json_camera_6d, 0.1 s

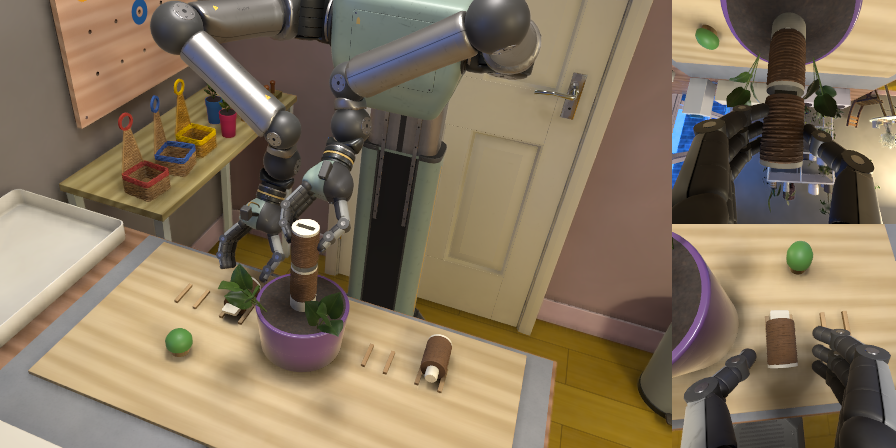R -186 91 1230, -32 94 6, -92 -33 23, 65, tips 0 -42 145, 23 41 146, 0 41 147, -23 41 147. L -50 27 1041, -33 90 -27, 93 26 -27, 41, tips 0 29 144, 23 -25 146, 0 -30 146, -23 -28 146. Base. Camera 901, 6 -81 -59
{"right": {"position": [-0.186, 0.091, 1.230], "rotation": [-0.237, -0.016, -0.971, -0.916, -0.329, 0.229], "gripper": 0.065, "thumb": [0.000, -0.042, 0.145], "index": [0.023, 0.041, 0.146], "middle": [0.000, 0.041, 0.147], "ring": [-0.023, 0.041, 0.147]}, "left": {"position": [-0.050, 0.027, 1.041], "rotation": [0.171, 0.339, 0.925, 0.927, 0.263, -0.268], "gripper": 0.041, "thumb": [0.000, 0.029, 0.144], "index": [0.023, -0.025, 0.146], "middle": [0.000, -0.030, 0.146], "ring": [-0.023, -0.028, 0.146]}, "base": [0.000, 0.000, 0.000]}

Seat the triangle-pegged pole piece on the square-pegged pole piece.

{"right": {"position": [-0.186, 0.091, 1.230], "rotation": [-0.237, -0.015, -0.972, -0.916, -0.329, 0.228], "gripper": 0.065, "thumb": [0.000, -0.042, 0.145], "index": [0.023, 0.041, 0.146], "middle": [0.000, 0.041, 0.147], "ring": [-0.023, 0.041, 0.147]}, "left": {"position": [-0.050, 0.031, 1.044], "rotation": [0.172, 0.339, 0.925, 0.927, 0.262, -0.269], "gripper": 0.026, "thumb": [0.000, 0.007, 0.137], "index": [0.023, -0.014, 0.142], "middle": [0.000, -0.014, 0.142], "ring": [-0.023, -0.015, 0.143]}, "base": [0.000, 0.000, 0.000]}
